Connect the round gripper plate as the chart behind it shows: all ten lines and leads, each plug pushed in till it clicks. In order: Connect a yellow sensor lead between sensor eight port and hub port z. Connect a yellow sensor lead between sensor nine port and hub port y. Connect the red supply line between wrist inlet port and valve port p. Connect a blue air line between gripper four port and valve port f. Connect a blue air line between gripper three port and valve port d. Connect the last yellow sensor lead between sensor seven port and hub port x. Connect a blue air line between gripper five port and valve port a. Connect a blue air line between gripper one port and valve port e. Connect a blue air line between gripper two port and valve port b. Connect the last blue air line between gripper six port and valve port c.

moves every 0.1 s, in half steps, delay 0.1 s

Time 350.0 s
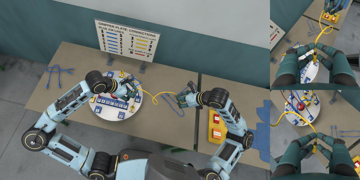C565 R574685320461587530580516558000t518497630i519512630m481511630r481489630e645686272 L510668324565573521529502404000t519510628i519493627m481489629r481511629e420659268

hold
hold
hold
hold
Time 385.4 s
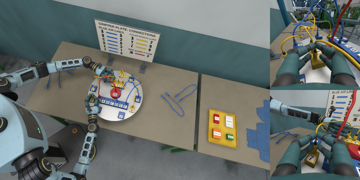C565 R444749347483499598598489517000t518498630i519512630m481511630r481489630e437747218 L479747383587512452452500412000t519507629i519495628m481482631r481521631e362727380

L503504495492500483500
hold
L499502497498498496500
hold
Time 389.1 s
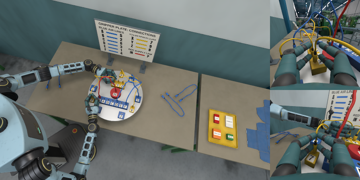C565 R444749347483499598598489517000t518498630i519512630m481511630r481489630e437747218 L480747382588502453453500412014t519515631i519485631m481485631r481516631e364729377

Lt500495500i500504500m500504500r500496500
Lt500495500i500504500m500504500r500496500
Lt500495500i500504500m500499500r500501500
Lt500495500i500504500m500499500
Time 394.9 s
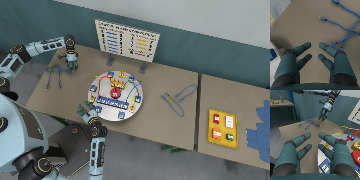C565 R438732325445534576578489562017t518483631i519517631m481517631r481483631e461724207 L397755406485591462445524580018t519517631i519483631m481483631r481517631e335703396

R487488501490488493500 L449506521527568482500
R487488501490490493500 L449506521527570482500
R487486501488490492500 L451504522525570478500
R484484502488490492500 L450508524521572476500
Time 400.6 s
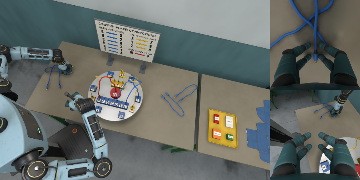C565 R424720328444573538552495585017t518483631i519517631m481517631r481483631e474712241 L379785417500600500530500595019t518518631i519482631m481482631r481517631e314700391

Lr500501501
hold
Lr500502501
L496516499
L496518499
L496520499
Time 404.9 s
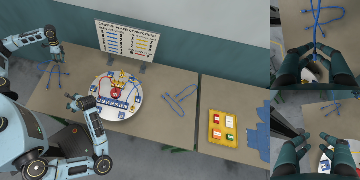C565 R424722325442577526539498592023t518480631i519520631m481520631r481480631e475711243 L382735411501595467500533595002t518508632i519490631m481488630r481511630e314690393

R500504493499494497500 L506402473485470490500
R500504493498494499500 L509402470485470490500
R501504491498494499500 L509404465488468492500
R501504491498494496500 L511406459490468493500
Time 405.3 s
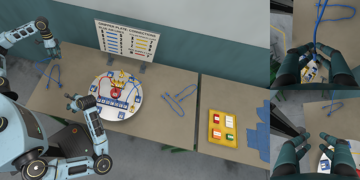C565 R424723324442578523535498594023t518480631i519520631m481520631r481480631e475711244 L383718406513591461485540590002t518508632i519490631m481488630r481511630e311687391

R501506491498492496500 L512410450492468494500
R501508491498490496500 L513416441492468497500
R500508490498488496500 L514426430493468503500
R501510488499488494500 L513442417494470508500
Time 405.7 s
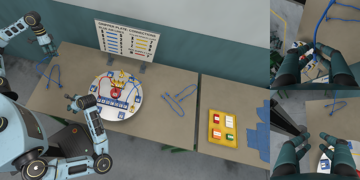C565 R425724323443580519530499595023t518480631i519520631m481520631r481480631e475711245 L386703397522590462468544584002t518508632i519490631m481488630r481511630e309685391

R501510488497486493500 L513464407494472515500
R501512488497486493500 L510486400493476522500
R499512487497484493500 L506514405495480528500
R499514487498484492500 L504536413497482532500
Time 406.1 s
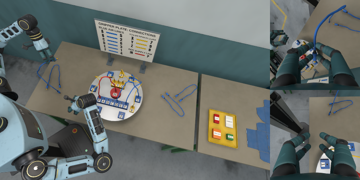C565 R425726321444582513522499598023t518480631i519520631m481520631r481480631e474711246 L388700381517591462451541577002t518508632i519490631m481488630r481511630e311685391

R500514486498484492500 L501558428502486533500
R500514486498486492500 L499574444505490532500
R499514487500486493500 L498586460509494530500
R500512490500488493500 L499592473513496528500
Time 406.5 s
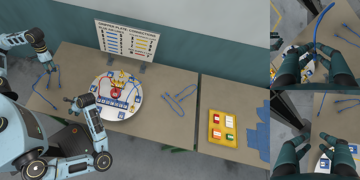C565 R425729319447585507512499599023t518480631i519520631m481520631r481480631e474711247 L387712370502594466438528574002t518508632i519490631m481488630r481511630e315687393

R500512490499490494500 L498594482514498522500
R498508492499490494500 L498596489517498514500
R498508492 L497598491517498507500
R498506492499494497500 L496598492517498504500
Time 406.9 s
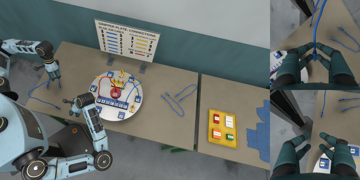C565 R425731318450586504507499600023t518480631i519520631m481520631r481480631e474711248 L387729369492596475435514575002t518508632i519490631m481488630r481511630e318691394

R500506493499494497500 L495598494517498500500
R499504494499494497500 L495598494518498498500
R499504494 L496598495518498495500
R499504494501496498500 L496600495518498495500
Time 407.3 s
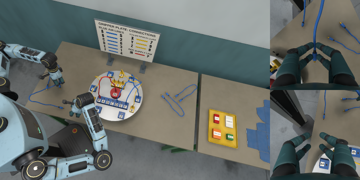C565 R425732317451587502503500600023t518480631i519520631m481520631r481480631e474711248 L386747368492598485434506575002t518508632i519490631m481488630r481511630e316695393

R499504494501496498500 L496600495517498492500
R499504494501496498500 L495598494517498492500
R498502496499496497500 L495586494516500491500e501516496
R498502496 L496570495514500493500
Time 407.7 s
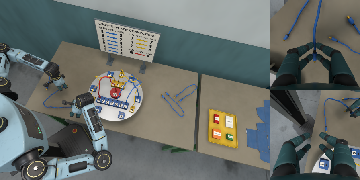C565 R425733317452588501501499600023t518480631i519520631m481520631r481480631e474711248 L386765368495600494433501575002t518508632i519490631m481488630r481511630e316699392

R499500497 L498542496
hold
L498504499
hold
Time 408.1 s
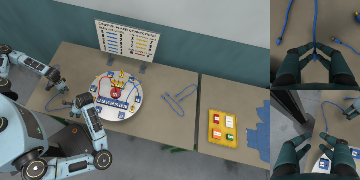C565 R425733317452588500500500600023t518480631i519520631m481520631r481480631e474711248 L386770368498600498433500575002t518508632i519490631m481488630r481511630e316700392

R499500497
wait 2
R491524506504494491500 L501498498498500499500
R479550517506488480500 L501498498496500499500
R461578532507484468500 L500500500487502498500
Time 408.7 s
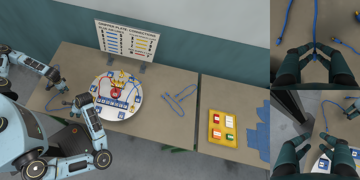C565 R424737318457590500497499600023t518480631i519520631m481520631r481480631e473711250 L386770368498600497433501575002t518508632i519490631m481488630r481511630e316699392

R447594546507484461500 L499504504476504496500
R432596560506488456500 L499508509458508494500
R422592568504494455500 L501510513444512491500
R420590571503500456500e430500614 L503512514435518489500
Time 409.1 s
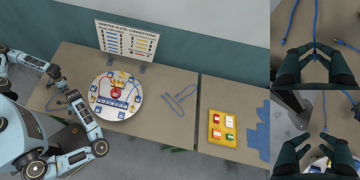C565 R412755329483599499489499599023t518480631i519520631m481520631r481480631e466714266 L386772369500596470438523575002t518508632i519490631m481488630r481511630e313697391

R422592568501504462500 L506512516433520488500
R441590552502504472500 L507508512446516490500
R461584532502502482500 L504506505464512492500
R481566514504502491500 L503502499482506495500
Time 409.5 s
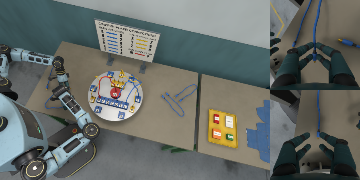C565 R403770338498600498490501600023t518480631i519520631m481520631r481480631e454715280 L387773371501583444446547570002t518508632i519490631m481488630r481511630e315700392

R493544503
R497524498
hold
hold
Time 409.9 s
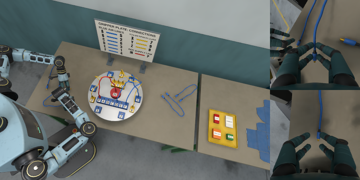C565 R402776339500600500491500600023t518480631i519520631m481520631r481480631e452717281 L387774370501581441448550569002t518508632i519490631m481488630r481511630e316701392

hold
hold
R488496504501504498500 L499498497498502499500
R474492509501508498500 L500498500495504494500
R467490514501510498500 L501500503489506488500
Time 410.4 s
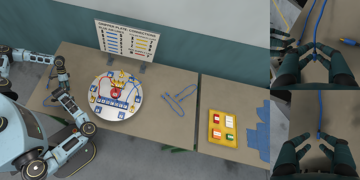C565 R401775339500600500492500600023t518480631i519520631m481520631r481480631e450717282 L387774370501581441448551569002t518508632i519490631m481488630r481511630e316701392

R468492515500512500500 L501500503484506482500
R477500509 L501500503484506484500
R488508504 L500498500491504489500
R494508501502502501500
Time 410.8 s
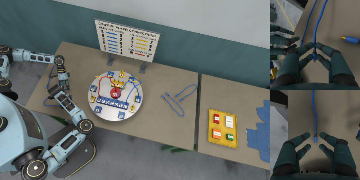C565 R396775342501600500498500600023t518480631i519520631m481520631r481480631e446718285 L387774371506575434456561566002t518508632i519490632m481488630r481511630e316702391

R498504499
hold
hold
R500516500500504500500
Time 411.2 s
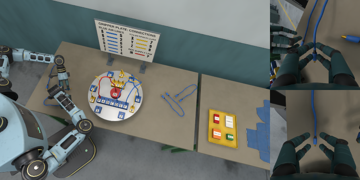C565 R396776342500600500499500600023t518480631i519520631m481520631r481480631e446718285 L387774371506574433457562565002t518508632i519490632m481488630r481511630e315702391

R499532502500506500500
R499546502
R500548500
R499542497502502501500
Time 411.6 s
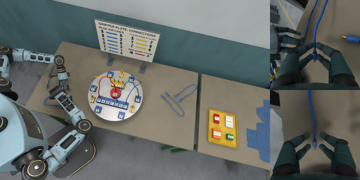C565 R396783343500600500502500600023t518480631i519520631m481520631r481480631e444721284 L387774371506574433457562565002t518508632i519490631m481488630r481511630e315702391

R499532497
R499518497
hold
R499512497500500500500
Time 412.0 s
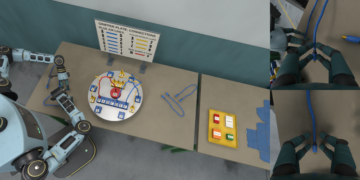C565 R396785343500600500502500600023t518480631i519520631m481520631r481481631e444722284 L387773371506574434457562566002t518508632i519490631m481488630r481511630e315702391

hold
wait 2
Rt500505500i500495500m500496500r500504500
hold
hold
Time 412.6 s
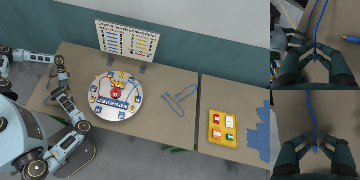C565 R396785343500600500502500600021t518481631i519519631m481519631r481481631e444722284 L387774371506574434457562566002t518508632i519490631m481488630r481511630e315702391

Rt500505500i500495500m500496500r500504500
Rt500505500i500496500m500496500r500504500
Ri500496500m500496500r500504500
R501512498t500505500i500496500m500496500r500504500
